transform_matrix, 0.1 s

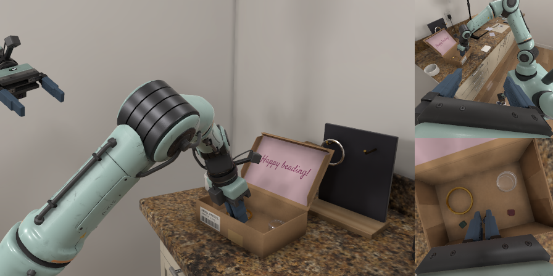R 422 -398 38, 31 -22 -93, -58 -81 0, 12. L 317 68 314, -18 -86 -47, -94 29 -18, 94. Camera -373 -581 467, 91 30 -27, 32 -95 0
right matrix: 0.750 -0.585 0.308 0.422 -0.541 -0.811 -0.221 -0.398 0.380 -0.001 -0.925 0.038; gripper: 0.012
left matrix: -0.294 -0.939 -0.178 0.317 -0.411 0.292 -0.864 0.068 0.863 -0.181 -0.471 0.314; gripper: 0.094

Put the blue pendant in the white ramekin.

right matrix: 0.761 -0.551 0.343 0.446 -0.510 -0.834 -0.209 -0.380 0.401 -0.016 -0.916 0.081; gripper: 0.000
